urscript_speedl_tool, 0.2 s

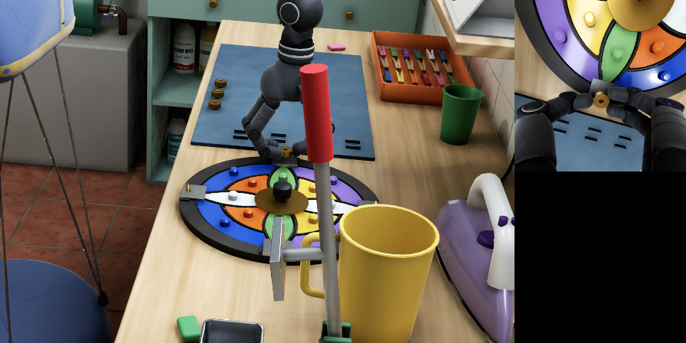R 96 656 1341, 0 100 0, -98 0 -21, 20, tips 0 -22 158, 15 20 159, -15 21 160. Base. Camera 1522, 3 46 89, 100 -7 0

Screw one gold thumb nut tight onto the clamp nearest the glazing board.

speedl(in_tool([-0.003, 0.000, -0.001, 0.01, 0.01, -1.79]), a=5)
rq_move(222)
set_thumb([0.000, 0.000, 0.000])
set_index([0.000, 0.000, 0.000])
set_middle([0.000, 0.000, 0.000])
set_base([0.000, 0.000, 0.00])
